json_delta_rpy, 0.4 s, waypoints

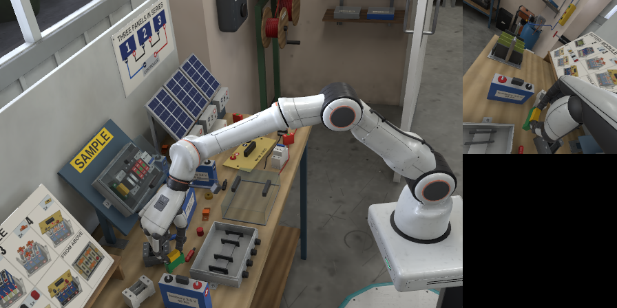R 797 64 113, 0 0 -100, 73 68 0, 15, tips 21 41 176, 21 92 178, 9 63 89, -14 60 80, -31 60 73. Base. Camera 589 1007 1102, 1 -81 -58, -99 5 -9

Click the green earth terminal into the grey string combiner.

{"arm": {"position": {"x": -11.1, "y": 3.6, "z": 5.3}, "rotation": {"roll": -0.1, "pitch": -0.5, "yaw": -16.8}, "grip": 0.00, "thumb": {"thumb_x": 2.5, "thumb_y": 27.7, "thumb_z": -8.5}, "index": {"index_x": 4.2, "index_y": -26.1, "index_z": -8.8}, "middle": {"middle_x": 0.0, "middle_y": 0.7, "middle_z": -0.6}, "ring": {"ring_x": -0.3, "ring_y": 0.5, "ring_z": -0.8}, "little": {"little_x": 0.7, "little_y": -0.4, "little_z": 0.1}}}
